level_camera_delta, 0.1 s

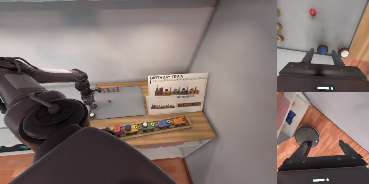R 409 449 -166, 0 100 0, 74 0 -67, 110. L -350 672 473, 0 100 0, 18 0 -98, 61. Base. Head 42 48. Camera 721, 0 74 67, 100 0 0

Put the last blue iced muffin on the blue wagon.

R500500500500500500500 L500516500500500500500 B500500500
